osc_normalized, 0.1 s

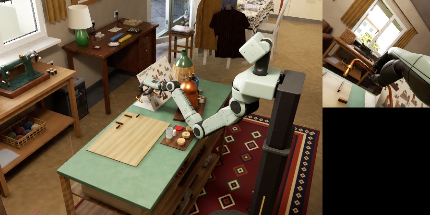R 817 -286 213, 59 -13 -80, 80 -7 60, 5, tips 19 43 148, 31 67 150, 8 67 149, -13 51 67. Base. Camera -153 1449 1314, 37 -77 -52, -90 -44 1

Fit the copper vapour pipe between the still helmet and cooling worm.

[-0.083, -0.073, 0.100, 0.005, -0.075, 0.016, 1.00, 0.000, 0.000, 0.000, 0.000, 0.000, 0.000, 0.000, 0.000, 0.000, 0.000, 0.000, 0.000, 0.000, 0.000, 0.000]
